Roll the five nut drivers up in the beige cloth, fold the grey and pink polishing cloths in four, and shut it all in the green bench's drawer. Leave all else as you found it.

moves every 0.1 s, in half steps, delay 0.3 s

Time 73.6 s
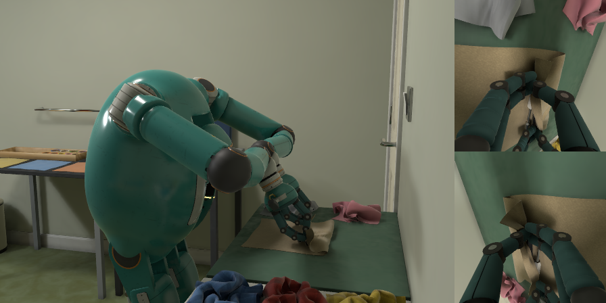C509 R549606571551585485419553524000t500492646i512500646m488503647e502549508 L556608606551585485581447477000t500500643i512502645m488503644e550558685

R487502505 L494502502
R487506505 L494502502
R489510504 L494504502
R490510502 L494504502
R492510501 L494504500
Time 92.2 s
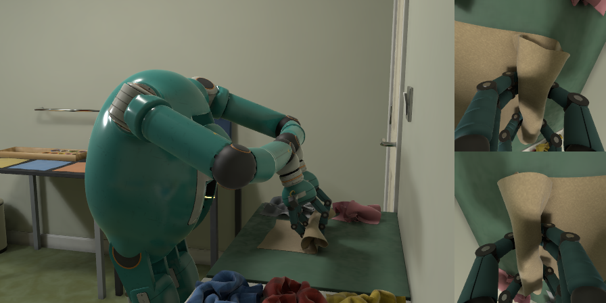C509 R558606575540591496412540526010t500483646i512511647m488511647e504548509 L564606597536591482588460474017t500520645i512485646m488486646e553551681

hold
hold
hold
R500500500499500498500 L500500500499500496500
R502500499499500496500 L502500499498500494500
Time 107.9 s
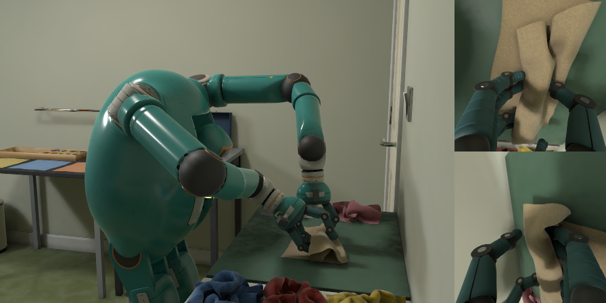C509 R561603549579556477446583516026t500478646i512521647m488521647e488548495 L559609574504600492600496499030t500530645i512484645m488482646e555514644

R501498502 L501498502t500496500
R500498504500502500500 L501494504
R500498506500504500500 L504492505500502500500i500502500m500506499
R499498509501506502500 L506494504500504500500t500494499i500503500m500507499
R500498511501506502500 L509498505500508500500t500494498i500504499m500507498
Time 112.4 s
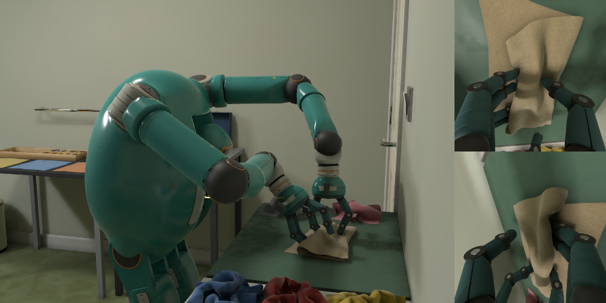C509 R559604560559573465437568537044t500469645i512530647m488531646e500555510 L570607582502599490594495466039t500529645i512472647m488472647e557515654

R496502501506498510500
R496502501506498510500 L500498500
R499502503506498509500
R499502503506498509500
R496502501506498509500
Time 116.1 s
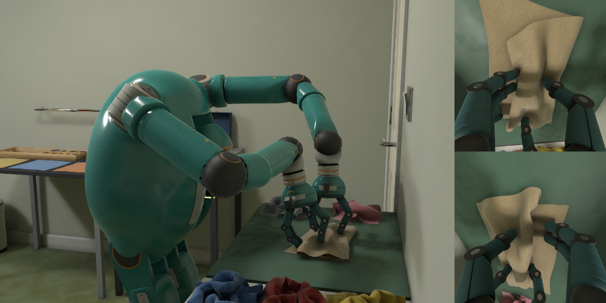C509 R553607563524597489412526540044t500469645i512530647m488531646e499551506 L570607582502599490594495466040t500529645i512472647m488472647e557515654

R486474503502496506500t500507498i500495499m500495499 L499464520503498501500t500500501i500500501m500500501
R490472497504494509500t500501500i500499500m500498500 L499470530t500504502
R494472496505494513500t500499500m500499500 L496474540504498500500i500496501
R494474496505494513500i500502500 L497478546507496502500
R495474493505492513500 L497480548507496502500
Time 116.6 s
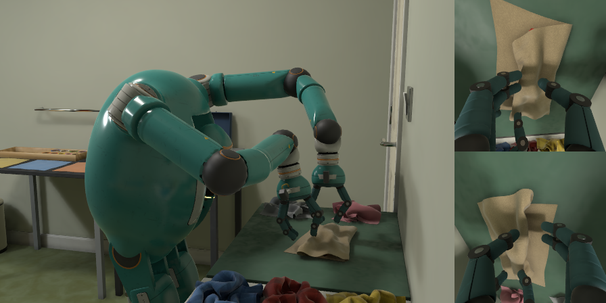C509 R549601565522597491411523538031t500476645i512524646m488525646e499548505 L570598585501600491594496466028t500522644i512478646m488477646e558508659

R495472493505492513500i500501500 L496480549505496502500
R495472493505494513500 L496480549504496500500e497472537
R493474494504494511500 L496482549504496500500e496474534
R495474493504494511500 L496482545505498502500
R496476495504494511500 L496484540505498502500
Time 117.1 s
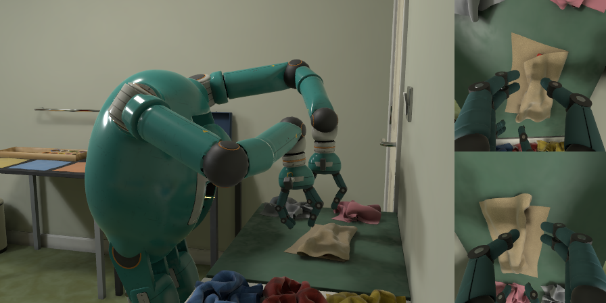C509 R547593563510599496406511533033t500474645i512525646m488525646e500544503 L569592598501600496595498469033t500526646i512475646m488475647e558501669

R497482497504496509500 L498488533504498500500
R499486496502496506500 L499490524504498500500
L499494513
hold
R500500500
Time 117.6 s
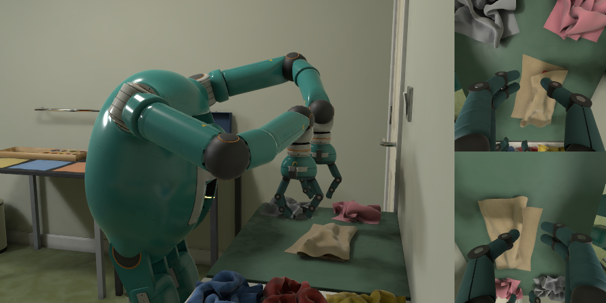C509 R546588562501600500404501529034t500474645i512525646m488525646e501540503 L568587609500600500596499471034t500526646i512475646m488475647e557497676

hold
R500502500t500503500i500496500m500496500 Lt500495500i500504500m500504500
R498512501501504502500t500504500i500495500 L501512497500504500500m500505500
R499526503501508502500t500504500m500495500 L500526496501508502500t500494500i500504500m500505500
R500538504501512502500t500504500i500495500m500496500 L499538496501510502500i500504500m500504500
R500546504501514502500t500501500i500499500m500499500 L499546496501514502500t500497499i500502500m500503499
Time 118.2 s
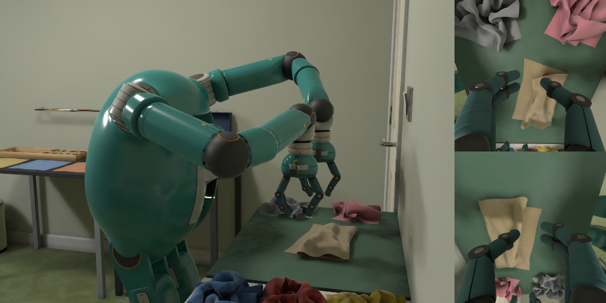C509 R546588562500600500404500529029t500476645i512523646m488522646e501541503 L568588610500600500596500471028t500523646i512477646m488478647e557498676

R500550504501516502500t500504499i500497499m500497499 L500550496499516503500t500499500i500502500m500502500
R499552503501516502500t500501500i500499500m500499500 L499550496499514503500i500502500
R499550503501512502500t500505499i500496499m500496499 L499548496500512500500
R499548503500510500500t500501501i500500501m500500501 L499548496500510500500
R501540502t500502500i500498500m500498500 L499542498
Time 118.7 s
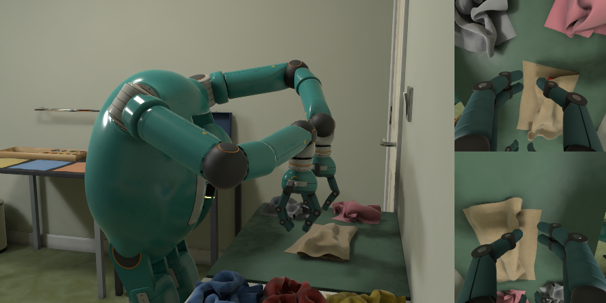C509 R546600563498600501409498541021t500480645i512518646m488518646e499548504 L567600609498600501591502459020t500519645i512481646m488482647e559506673

R500532500500502500500t500499501i500501501m500501501 L499530498
R500518500 L500516500500500500500
Ri500501500
Rt500499500
L500500500
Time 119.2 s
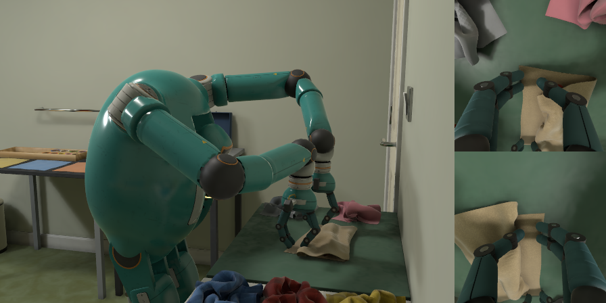C509 R545610563497600501411497545018t500482645i512517647m488518647e498552506 L567609608497600501589503455020t500519646i512482646m488482647e559512671

hold
R500502500 L500502500
R500504500 L500504500
R500506500 L500506500
R500506500 L500508500
hold
Rt500499501
R500506500
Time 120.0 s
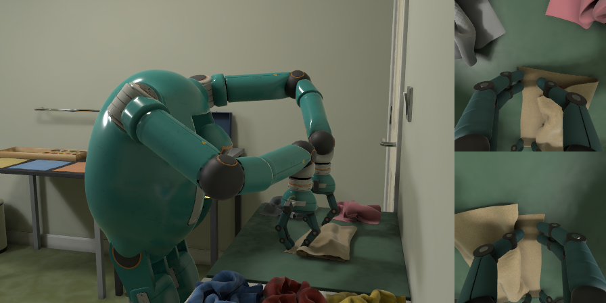C509 R546610563498600501411498545019t500481645i512518646m488518647e498552506 L567610608498600501589502455019t500519645i512482646m488482647e559513671

Lt500501500
hold
Lt500502501
Rt500503501i500496500m500495500 Lt500497501i500503501m500504500
Rt500504501i500495500 L502504499i500504500m500505500
R501506497t500504500m500494500 Lt500496500i500505500
R503504497t500505500i500495500m500494500 L502504499t500495500i500505500m500505500
R503504497t500505500i500495500m500494500 L504504499t500495500i500505500m500505500
R503504497i500495500m500494500 L504504499i500505500m500505500
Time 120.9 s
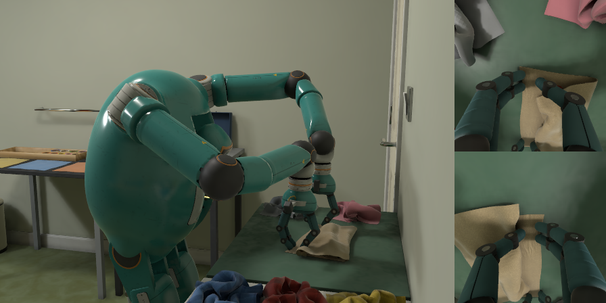C509 R546610563498600501411498545012t500485645i512514647m488514647e498552506 L568610608498600500589502455013t500516645i512485647m488486647e559513671

R503504497t500504500i500495500m500494500 L504504499t500495500i500506500m500505500
R504504499t500505500i500495500m500494500 L504504499t500495500i500506500m500506500
R504504499i500495500m500494500 Lt500495500i500506500m500506500
Rt500505500i500495500m500494500 Lt500495500i500506500m500507499
R501506497t500506500i500494500m500498499 L503506501t500495500i500506499m500507499
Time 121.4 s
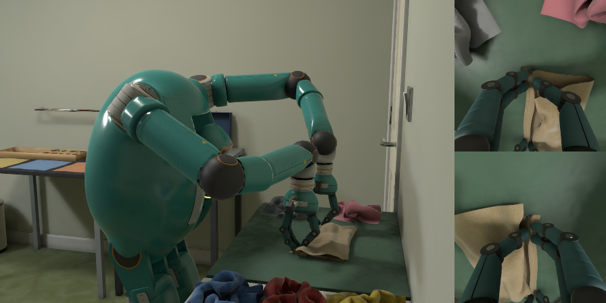C509 R547610562498600501411498545000t500491645i512508647m488506647e498552506 L569610607498600501589502455002t500510646i512492647m488490648e559513670

Rt500502499i500498499m500497498 Lt500494500i500506499m500507499
Rt500510495i500492496m500489495 L503506501t500495498i500504498m500505498
Rt500518490i500485492m500482492 Lt500487493i500510495m500513494
Rt500523487i500481491m500478490 Lt500479488i500516492m500519491
Ri500482491 Lt500476486i500517491m500521489
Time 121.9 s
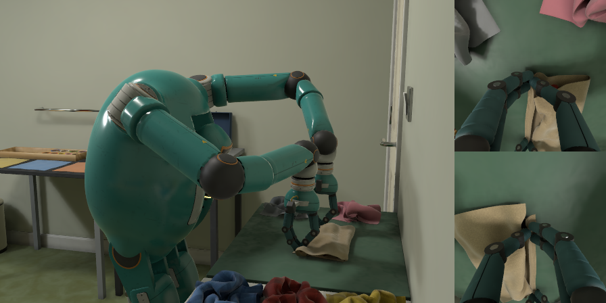C509 R547610562498600502411498545000t500493646i512505647m488506648e498552506 L569610607498600500589502455000t500507647i512497647m488493648e559513670

Lt500477487m500521490
hold
hold
hold
R502500499 L501500502
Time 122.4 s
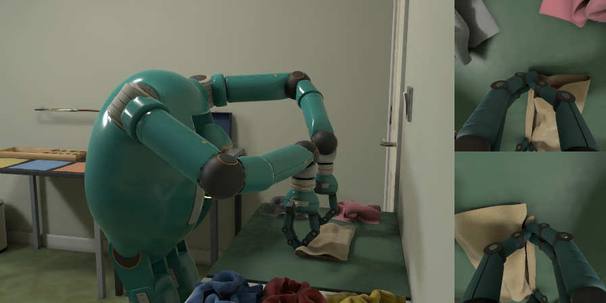C509 R547610562498600502411497545000t500493646i512503647m488504647e498552506 L569610607498600500589502455000t500505645i512503644m488493648e559513670

R502494499 L500494504
R502488499 L500488504
R500480500 L497482503
R500478500 L494480502
R503476501 L497476503
R506474500499498498500 L500474504499498498500
R506472500499494496500 L497474503499496496500
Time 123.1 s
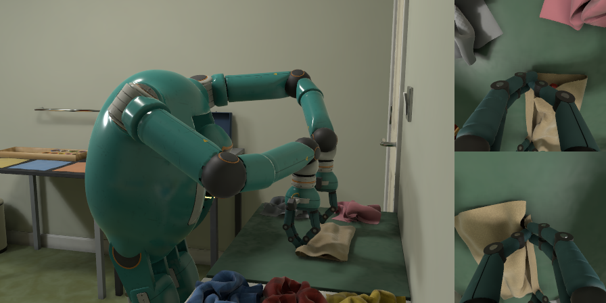C509 R547607562498600501411497545000t500493646i512503647m488504648e499550506 L568607608498600501589502455000t500504645i512503644m488493648e559511671

R504472500498494494500 L497472503498494494500
R507472502498494494500 L499472503498494494500
R509472501496494495500 L501472502498494494500
R507472502496494495500 L501472502500494494500
R506472500498494494500 L500472504500492494500
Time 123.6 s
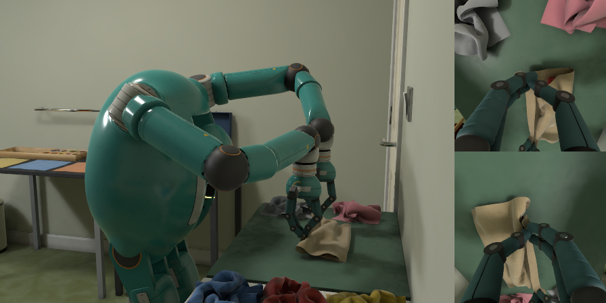C509 R549599562501600500409501542000t500493646i512503647m488504648e501546505 L568599608501600499591499458000t500504645i512503644m488493648e559505674

R506472500498492494500 L499472503498494494500
R506472500498494494500 L499472503498494494500
R509472501498494494500 L501472504498494494500
R509472501497494493500 L501472502498494494500
R506474500497494493500 L499472503498494494500
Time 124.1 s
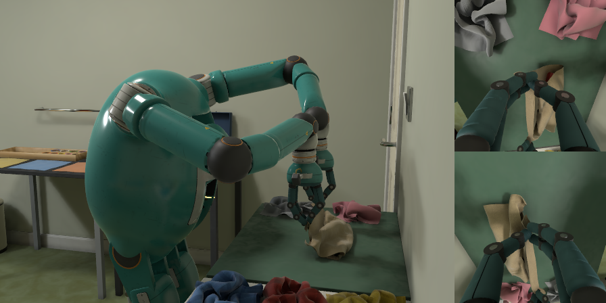C509 R551591562507600497407507536000t500493646i512503647m488504648e502542505 L568591609507600498593493464000t500504645i512503644m488493648e557499677

R506474500498494494500 L499472503498494494500
R506474500499494496500 L499474503498494494500
R506478500499496496500 L499478503499496496500e493478505
R504482500499496496500 L501482502499496496500
R504484500499496496500 L501486502499496496500
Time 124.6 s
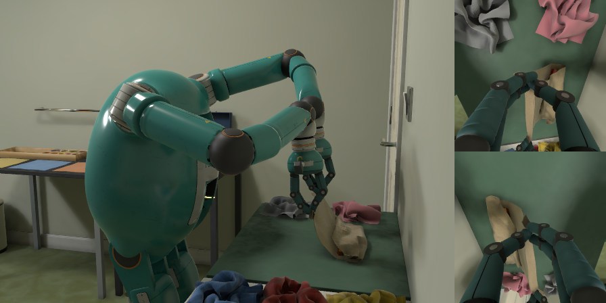C509 R554584562513599496406513531000t500493646i512503647m488504648e503537505 L568583610513599496594486469000t500504645i512503644m488493648e556494680

R504488500499496496500 L500486500
L500492500499498498500
R500500500
hold
R500500500
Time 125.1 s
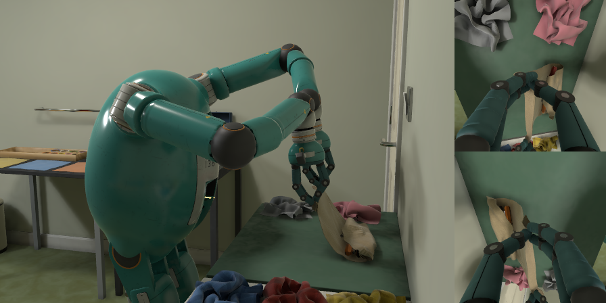C509 R555579562516599495405517527000t500493646i512503647m488504648e504536504 L568579610516599496595483472000t500504645i512503644m488493648e555491680

hold
hold
hold
R498506501 L496506501
R496512501 L494510502
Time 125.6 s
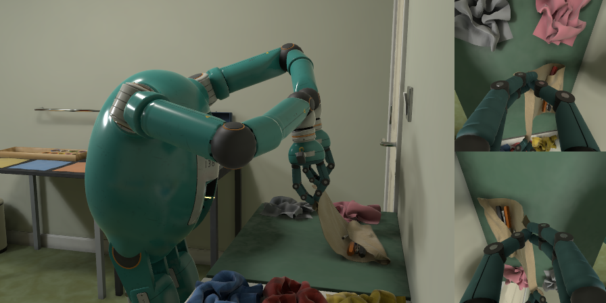C509 R555579562516599495405517527000t500493646i512503647m488504648e504535504 L568579610517598496595483473000t500504645i512503644m488493648e554490680

R493516503 L494514502
R493516503 L492516501
R493518503 L490520502
R491522504 L491522504
R488524503 L491524504
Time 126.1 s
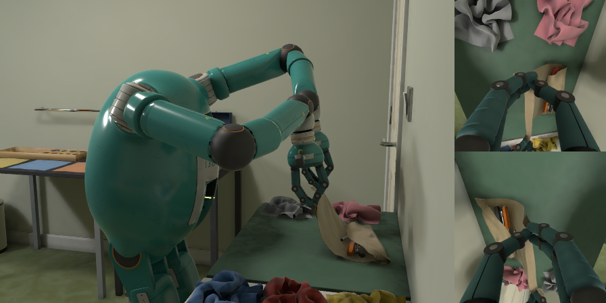C509 R554582563516599495405517527000t500493646i512503647m488504648e503537504 L567581610517598496595483473000t500504645i512503644m488493648e555492680

R488526503 L489526504
R488528503 L486528503
R487530505501500502500 L484530504501500502500
R483530507500500504500 L483530505501500504500
R483530505500500506500 L483530505502502506500
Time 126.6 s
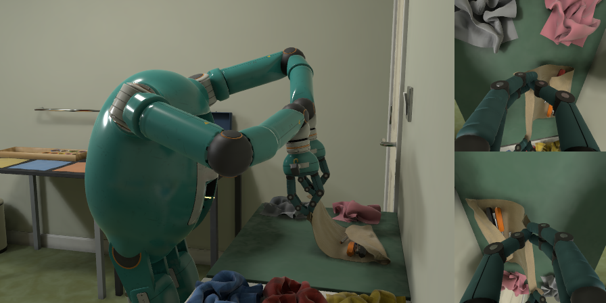C509 R551588563516599495405517527000t500493646i512503647m488504648e501541504 L564588611517598496595483473000t500504645i512503644m488493648e556495679

R483530505502500506500 L483528505500500506500
R483528505502502506500 L483528505500500506500
R481528505502500506500 L481530507503500507500
R480530504503500507500 L481530507503500507500e503512492
R482530503503500507500 L481528505501500508500
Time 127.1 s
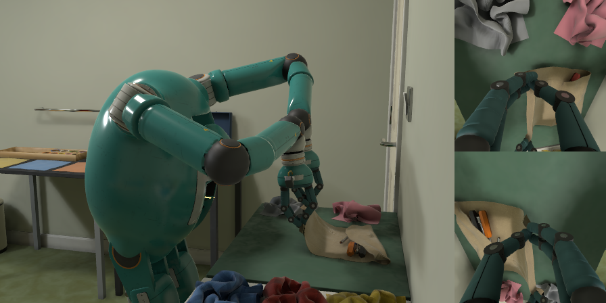C509 R547595565513599496405513527000t500493646i512503647m488504648e500545504 L560595612513599497595486472000t500504645i512503644m488493648e557499678

R483526505502500506500 L482526503500500506500
R481526505500500506500 L481528505502500506500
R479524506500500506500 L479524506502500506500
R475520508 L475520508502500506500
R471514509501500502500 L472514506
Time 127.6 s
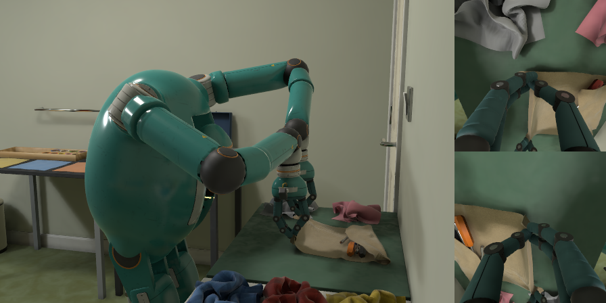C509 R541604566506600498404506528000t500493646i512503647m488504648e498550504 L554603614506600498596494472000t500504645i512503644m488493648e558504677

R469510508 L469510508
R468506506 L467506509
R467504509 L467504509
R467504509 L468504511
R467504509 L468504511
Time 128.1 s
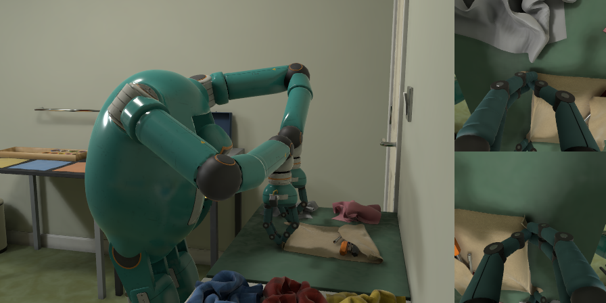C509 R534608568503600498404504528000t500493646i512503646m488504648e495553503 L547608616503600499596497472000t500504645i512503644m488493648e559507676

R467504509 L468502511e499498496
R469504508 L468502511e500498496
R471502509 L471502507e500500496
R473502508 L473504508
R477500507 L477500507
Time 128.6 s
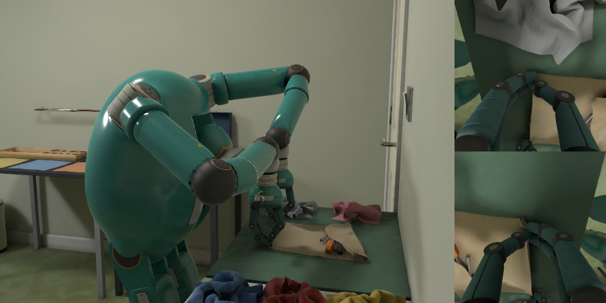C509 R525609571504600499404504528000t500493646i512503646m488504648e493555503 L538608618504600499596496472000t500504645i512503644m488493648e559507676

R479502506 L479502506
R481502505 L481500505
R484500504 L485500506
R488500503 L487502505
R493500503
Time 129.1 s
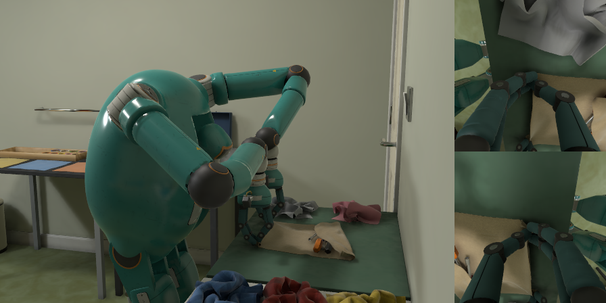C509 R518609573504600499404504528000t500493646i512503646m488504648e492556503 L531609620503600499596497472000t500504645i512503644m488493648e559508675

L498500501
R500500500
hold
L500500500
hold
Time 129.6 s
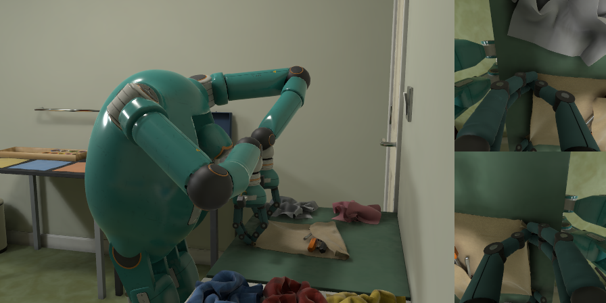C509 R516609573503600499404504528000t500493646i512503646m488504648e492557503 L529609621503600499596497472000t500504645i512503644m488493648e559509675

R500498500499500498500 L500498500499500498500
R502496499499500496500 L500496500499502496500
R502494499498500494500 L502494499498500494500
R502492499497500493500 L502492499497500493500
R502492499496500491500 L501490497496500491500
R502492499498500490500 L501490497496500491500
R502492499499500492500 L500492500496500491500
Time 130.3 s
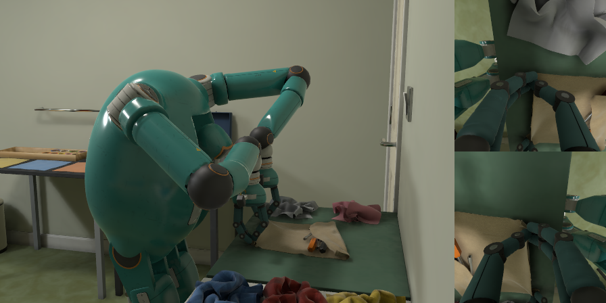C509 R516608573507600498404507528000t500493646i512503646m488504648e492556503 L530608621507600498596493472000t500504645i512503644m488493648e559508675

R501492497497500493500 L502492499496500491500e499492492
R502492499496500491500 L502492499497500493500
R502492499496500491500 L502492499499500492500
R500492500498500494500 L502492499499500492500
R500494500499500496500e504492499 L500494500
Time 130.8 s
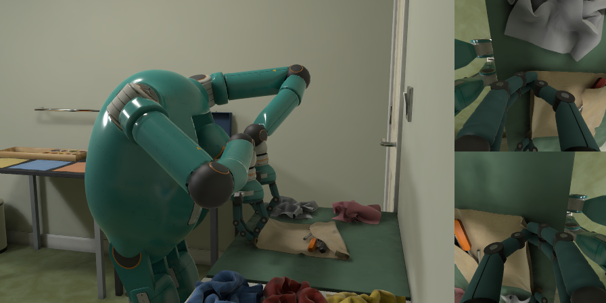C509 R517606573515599495405516528000t500494646i512503647m488504648e493556503 L530605620515599495595484472000t500504645i512503644m488493648e559507673

R502498499499500496500e504490499 L500498500499500498500
hold
hold
L500500500
Ri500484492m500481490 Lt500480488i500511494
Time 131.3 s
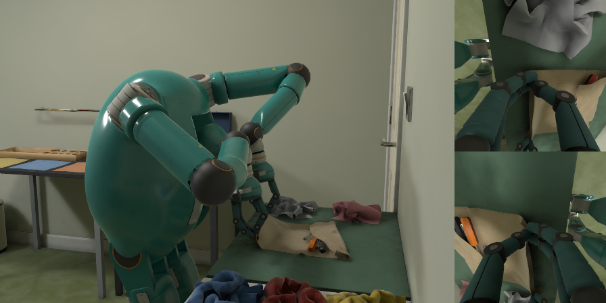C509 R517604573520598494406521527000t500494645i512503647m488504648e494554503 L531604620520598494594479472000t500504645i512503644m488493648e559506673

Rt500514492i500491494m500489493 L502500499t500488492i500503497m500513492
R503502501t500498497i500505498m500504497 L502502499t500504498i500489501m500499497
R504504500t500488500i500515500m500514499 L504504499t500515500i500481502m500489498
R504504499t500485501i500516501m500515500 L504504499t500517501i500480502m500487499
R504504499t500486502i500514501m500514501 L504504499t500515502
Rt500494501i500506501m500506501 L503504501t500506501i500492501
R503504501t500499500m500502500 L503504501m500498500
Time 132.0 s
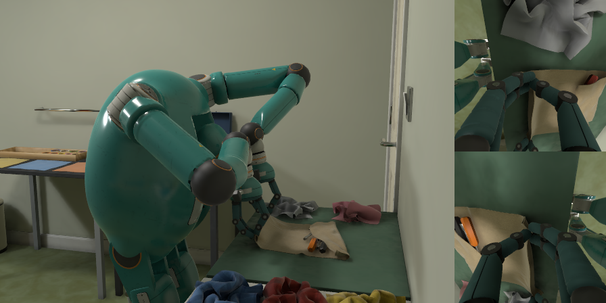C509 R518605573520598494406521527005t500488644i512510646m488510646e494554503 L531604620520598494594479472003t500511644i512493645m488489646e559507673

R503504501 L504504499
R504504499m500499500 L504504499
L504502499
R502502499
hold
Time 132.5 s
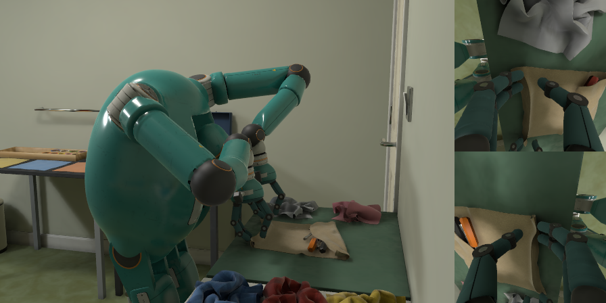C509 R519606573520598494406521527023t500480646i512520647m488519647e493554503 L532605620520598494594480472023t500521646i512481647m488481646e559507673

hold
hold
R499488498 L501490502
R497476497 L500478504
R499464496 L501466504
R502460495501500502500e513462490 L508460503
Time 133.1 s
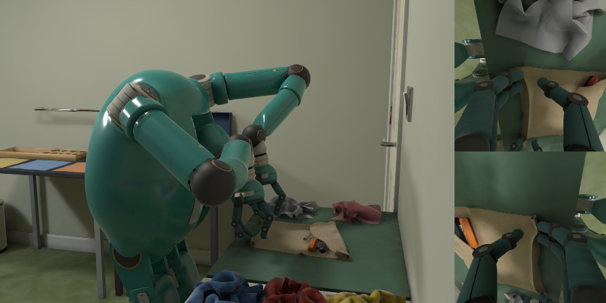C509 R519606573520598494406521527022t500480645i512520647m488519647e494554503 L532605620520598494594480472022t500521646i512481647m488481646e559507673

R517462489502500506500e514446486 L522466500501500504500
R530470484504500509500e509450484 L537474496504500509500
R542476481504500511500 L548480492504500511500e492470523
R548480481504500511500 L552482490503500512500e493476520
R548482481504500511500 L552482490503500512500
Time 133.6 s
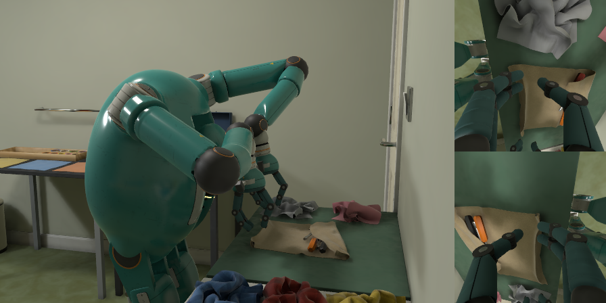C509 R521597570517598494406518527022t500480645i512520647m488519647e496544500 L536597620518598495594481472022t500521646i512481647m488481646e557499679

R550484480505500513500 L553484492505500513500
R548482481505500513500 L552482490504500511500
R543484483504500511500 L548486490502500510500
R535488486503500507500 L538490494501500508500
R526490490502500506500 L527492498502500506500
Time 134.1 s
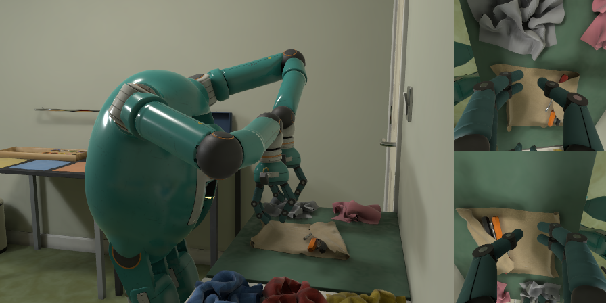C509 R534592565506600498404506528022t500480645i512520647m488519647e498538499 L549592618506600498596494472022t500521646i512481647m488481646e556495683

R515494494 L514494499
hold
hold
hold
R501502497t500502499i500498499m500498499 L502502499500502500500t500508500i500491500m500492500
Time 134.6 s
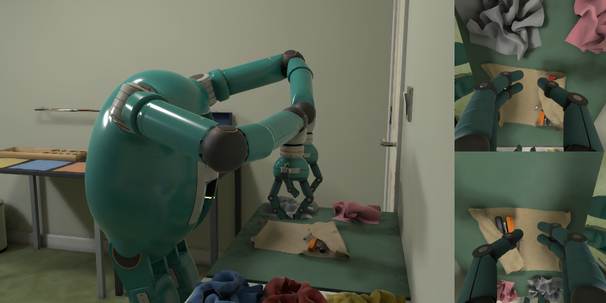C509 R541589562500600500404500528022t500480645i512520647m488519647e499536500 L557589617500600500596500472022t500521646i512481647m488481646e556496683

R503504497500498500500t500509497i500493498m500493498 L504502499498506501500t500517500i500483500m500483500
R503504497t500502499i500497499m500498499 L503500497498510501500t500524500i500475500m500476500
R503502497500498500500t500508497i500493498m500493498 L501500497497512499500t500520500i500480500m500480500
R505502496500496500500t500499502i500500501m500500501 L501502497497514499500
R505504496500496500500t500503499i500497499m500497499 L503502497497514499500
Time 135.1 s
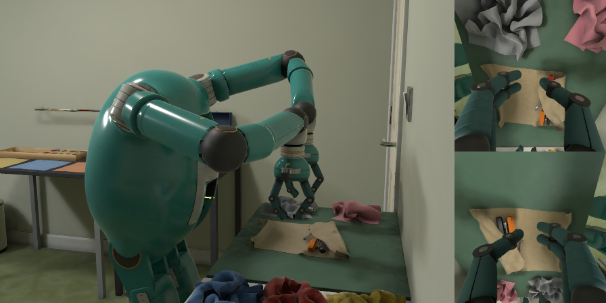C509 R541590562500600500404500527014t500484644i512516646m488516646e499537500 L557590617500600499595499469043t500531646i512471647m488471647e556496683

R505504496500496500500t500497502i500501501m500502501 L505502496497514499500
R507504495500496500500t500504499i500496499m500497499 L503502497497516497500
R507504495500496500500t500497501i500502501m500502501 L503502497497518497500
R507506495500494500500t500504499i500497499m500497499 L503502497496520500500
R508506493500494500500t500497501i500502501m500502501 L505502496496522500500e499500503
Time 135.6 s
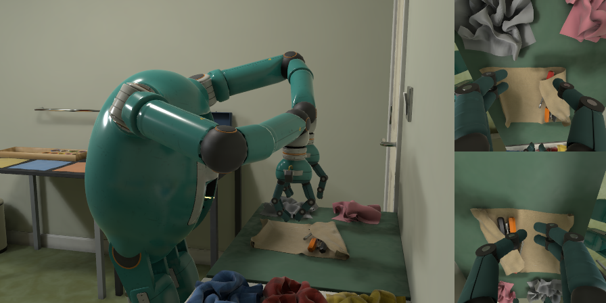C509 R542591561500600500403500524010t500486644i512514645m488513645e499537500 L558590616501600497591498458074t500547646i512455647m488455646e556497684

R508506493500494500500t500498501i500502501 L504502494495522498500
R508504493500494500500 L506500493495522498500
R508506493500494500500 L505504496495524498500
R510506494499494498500 L507502495495524498500
R510506492499494498500 L504502494495524498500
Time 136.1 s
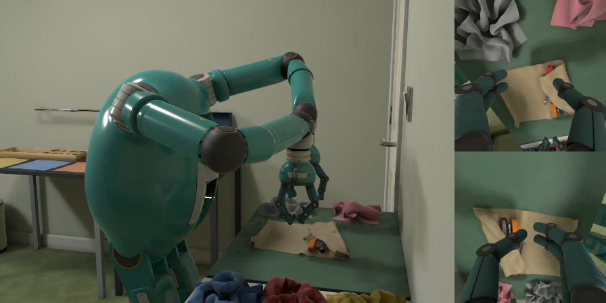C509 R544592559500600500402500519010t500486645i512514646m488513646e499537500 L559590614502600492581494442075t500547646i512455647m488455646e556497685

R508506493500494500500 L504502494495524498500
R508508493500494500500 L504502494495526498500
R508508493500494500500 L507502495497526497500
R510506492500494500500 L507502495497524497500
R510506492500494500500 L506502493495524498500
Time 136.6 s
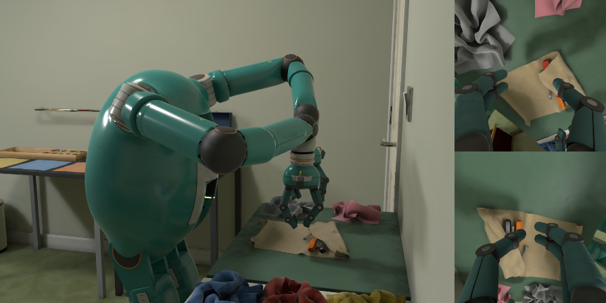C509 R547594557500600500401500513013t500484645i512515647m488514646e499537500 L560591613501599486564489424075t500547646i512455647m488455646e556500688

R508506493500494500500 L506502493496524500500
R508506493500494500500 L504502494496524500500
R510506492500492500500 L504502494495524498500
R510506494500492500500 L507502495495524498500
R509506494500494500500 L507502495495524498500
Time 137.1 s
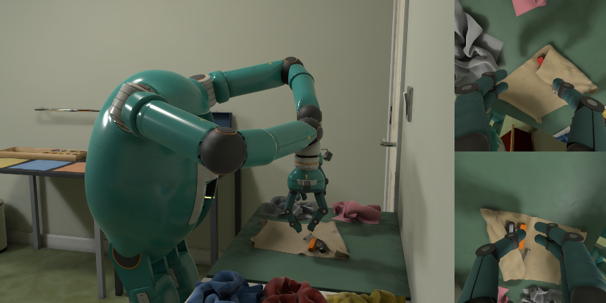C509 R549596555500600500400500507013t500484645i512515647m488514646e499538500 L562592611499598482544485412075t500547646i512455647m488455646e556502689

R508506493500494500500 L507502495495524498500
R508506493500494500500 L506502493495526498500
R510506492500494500500 L504502494495524498500e500504500
R510506492500494500500 L505504496495524498500
R508506493500494500500 L507502495495524498500
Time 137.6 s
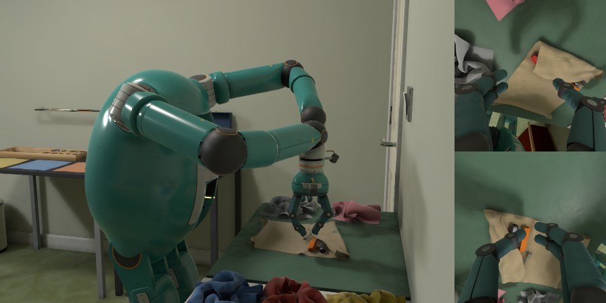C509 R552597553500600500400500501013t500484645i512515647m488514646e499538500 L564592610497597478522479405075t500547646i512455647m488455646e557505690

R509508494500494500500 L507504495495524498500
R510506494499494498500 L506502493495524498500
R508506493499494498500 L504502494496526500500
R506508493500494500500 L504502494495526498500
R506510493500494500500 L506502493495524498500
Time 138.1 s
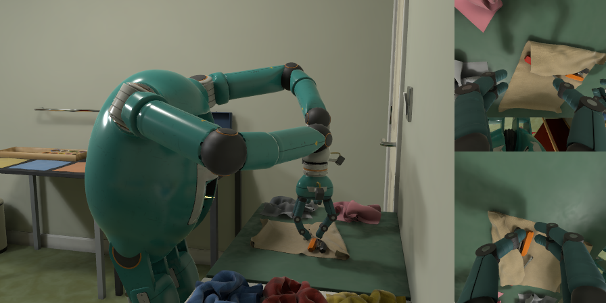C509 R554599551500600500400500495013t500484645i512515647m488514646e499538501 L565593608493596474500474403075t500547646i512455647m488455646e557507691

R507512495500496500500 L506502493495524498500
R505512496500498500500 L507502495495524498500
R502514499 L507502495495524498500
R500516500 L506502493497522497500
R500516500 L504502494497520499500
